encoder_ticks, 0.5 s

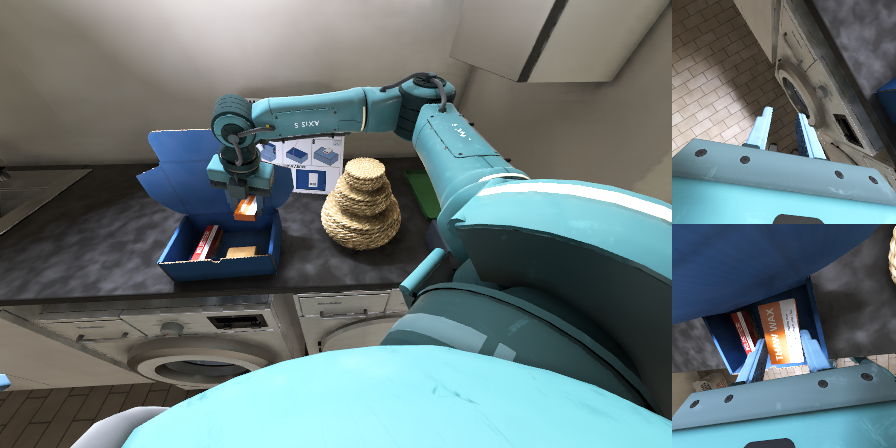R joints 99 44 -96 102 -96 78 -78, 517 -178 153, 27 5 -96, -65 -73 -22, 45. L joints 76 64 -76 128 -118 85 -111, 443 250 125, 43 4 -90, 10 -99 1, 33. Torso joints 480. Base. Head -43 44. Camera 89 -56 482, 53 -49 -69, -68 -73 0
3173,2550,951,3212,958,2934,1160,45,2908,2777,1180,3502,705,3012,784,33,480,0,0,2048,1559,2548

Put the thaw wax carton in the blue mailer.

3068,2383,871,3052,833,2889,1149,36,2908,2777,1180,3503,705,3011,785,33,480,0,0,2048,1559,2548
